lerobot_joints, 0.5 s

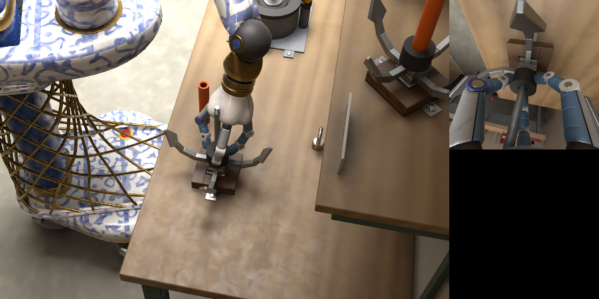R joints 29 41 -33 91 1 51 -10, 313 -459 85, -26 -24 -94, 70 -71 -1, 39, tips 0 -28 146, 23 14 145, -25 13 146. Torso joints 526. Base. Camera 223 -1198 1127, 8 58 -81, 99 -13 0
{"j1.pos": 28.6, "j2.pos": 40.7, "j3.pos": -33.4, "j4.pos": 90.6, "j5.pos": 0.9, "j6.pos": 50.7, "j7.pos": -9.8, "grip.pos": 28, "thumb_x.pos": 0.0, "thumb_y.pos": -27.8, "thumb_z.pos": 146.1, "index_x.pos": 22.9, "index_y.pos": 13.8, "index_z.pos": 145.1, "middle_x.pos": -25.1, "middle_y.pos": 13.3, "middle_z.pos": 145.9, "t1.pos": 525.9, "forward.pos": 0.0, "left.pos": 0.0, "turn_left.pos": 0.0}

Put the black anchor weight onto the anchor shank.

{"j1.pos": 28.6, "j2.pos": 40.8, "j3.pos": -33.4, "j4.pos": 90.4, "j5.pos": 0.9, "j6.pos": 50.9, "j7.pos": -9.8, "grip.pos": 31, "thumb_x.pos": 0.0, "thumb_y.pos": -31.0, "thumb_z.pos": 146.4, "index_x.pos": 25.9, "index_y.pos": 15.0, "index_z.pos": 145.4, "middle_x.pos": -27.7, "middle_y.pos": 14.9, "middle_z.pos": 146.2, "t1.pos": 525.6, "forward.pos": 0.2, "left.pos": 0.2, "turn_left.pos": 0.0}
